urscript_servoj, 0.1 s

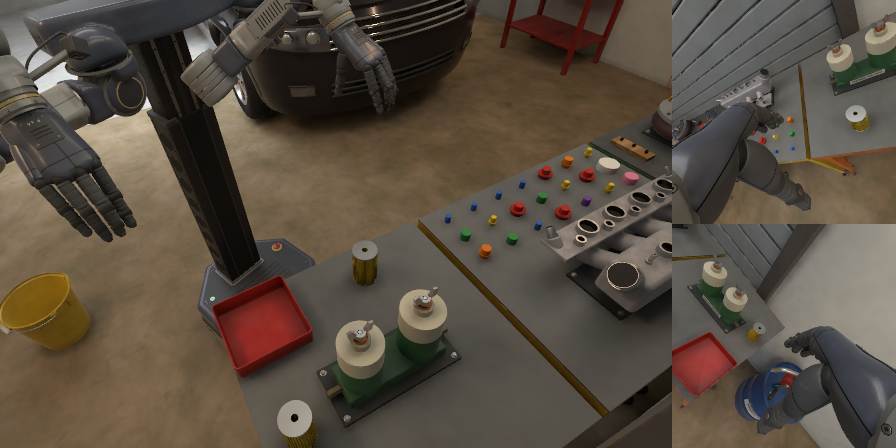R joints 75 97 -46 88 86 -98 13, 455 -406 1261, 0 0 -100, 100 0 0, 96, tips 15 -12 123, 21 106 124, 4 106 125, -13 107 122, -28 104 102. L joints -59 92 53 99 -75 -96 -34, 497 105 1211, 0 0 -100, -100 0 0, 96, tips 15 12 123, 21 -106 124, 4 -106 125, -13 -107 122, -28 -104 102. Torso joints 623. Base. Camera 984 -481 1622, -49 49 -72, 75 66 -6
servoj([1.3134, 1.6844, -0.8056, 1.5393, 1.5041, -1.7126, 0.2342]) # right
rq_move(0) # right
set_thumb([0.015, -0.012, 0.123]) # right
set_index([0.021, 0.106, 0.124]) # right
set_middle([0.004, 0.106, 0.125]) # right
set_ring([-0.013, 0.107, 0.122]) # right
set_little([-0.028, 0.104, 0.102]) # right
servoj([-1.0360, 1.6106, 0.9299, 1.7217, -1.3042, -1.6810, -0.5902]) # left
rq_move(0) # left
set_thumb([0.015, 0.012, 0.123]) # left
set_index([0.021, -0.106, 0.124]) # left
set_middle([0.004, -0.106, 0.125]) # left
set_ring([-0.013, -0.107, 0.122]) # left
set_little([-0.028, -0.104, 0.102]) # left
set_torso([0.623])
set_base([0.000, 0.000, 0.0000])

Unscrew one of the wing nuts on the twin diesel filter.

servoj([1.3125, 1.6846, -0.8066, 1.5372, 1.5036, -1.7124, 0.2327]) # right
servoj([-1.0354, 1.6111, 0.9306, 1.7191, -1.3045, -1.6810, -0.5883]) # left
set_base([0.036, 0.027, -0.0498])
